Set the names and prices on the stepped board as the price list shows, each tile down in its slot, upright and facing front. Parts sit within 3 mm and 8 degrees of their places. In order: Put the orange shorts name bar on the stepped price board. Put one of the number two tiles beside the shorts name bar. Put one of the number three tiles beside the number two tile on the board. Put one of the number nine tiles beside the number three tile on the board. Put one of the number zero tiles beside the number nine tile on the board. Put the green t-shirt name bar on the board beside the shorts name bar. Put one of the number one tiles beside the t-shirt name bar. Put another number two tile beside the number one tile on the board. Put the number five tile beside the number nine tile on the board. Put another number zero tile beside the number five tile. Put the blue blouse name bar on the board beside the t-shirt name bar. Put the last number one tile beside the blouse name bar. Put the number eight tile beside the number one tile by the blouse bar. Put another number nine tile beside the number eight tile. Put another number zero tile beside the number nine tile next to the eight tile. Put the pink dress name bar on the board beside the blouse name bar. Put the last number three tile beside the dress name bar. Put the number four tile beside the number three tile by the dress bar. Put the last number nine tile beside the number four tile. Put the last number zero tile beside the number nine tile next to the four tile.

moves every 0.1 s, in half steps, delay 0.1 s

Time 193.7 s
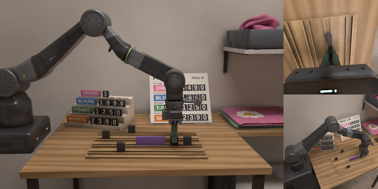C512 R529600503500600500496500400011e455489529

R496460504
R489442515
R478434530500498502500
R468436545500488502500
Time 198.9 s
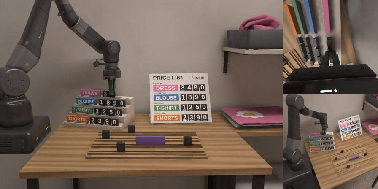C512 R461575602500600500529500596011e403450573

R498500498500500500513
hold
hold
hold
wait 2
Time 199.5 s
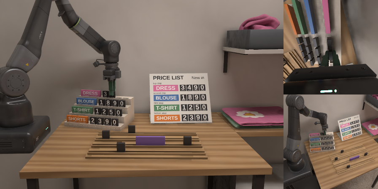C512 R461575602500600500529500596015e403450573

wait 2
R500496498
R500478498
R500456494500502498500
R502442476500510498500
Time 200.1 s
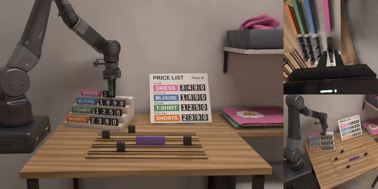C512 R461574602500600500529500596024e402450572

R504440453500522500500
R509454433500538500500
R511474419500550500500
R513488413500560500500
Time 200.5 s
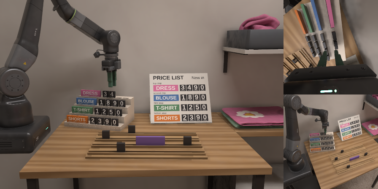C512 R463562593500600500545500589024e396445564

R513496413500564500500
R513502413500566500500
R513506413500568500500
R511510413500568500500
